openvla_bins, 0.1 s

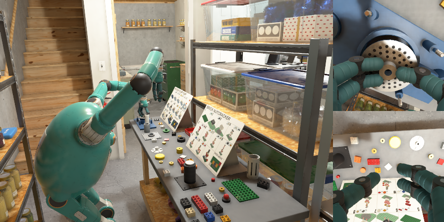R -43 -67 1390, 3 96 28, -29 -25 92, 22, tips 0 -20 145, 12 19 146, -12 19 146. L -183 51 2113, 3 96 27, 67 19 -72, 14, tips 0 17 130, 12 -14 131, -12 -14 130. Base. Camera 683, -3 -96 -27

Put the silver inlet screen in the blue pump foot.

128 128 128 128 128 128 45 128 128 128 128 128 128 128 128 128 128 128 129 130 128 127 0 128 128 128 128 128 128 128 128 128 128 128 128
